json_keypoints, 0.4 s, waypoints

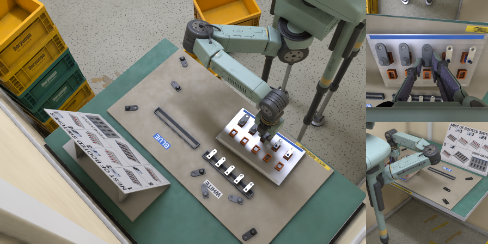R 531 130 63, 0 0 -100, -2 100 0, 22. Base. Camera 1084 375 1376, -27 -35 -90, -68 73 -8
{"arm": {"points": [531.2, 129.8, 183.5, 531.5, 108.7, 63.5, 530.6, 150.9, 63.5]}, "base": [0.0, 0.0, 0.000]}

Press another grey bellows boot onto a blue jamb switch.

{"arm": {"points": [531.2, 129.8, 179.9, 531.4, 113.6, 59.9, 530.7, 146.0, 59.9]}, "base": [-0.1, -0.1, 0.000]}
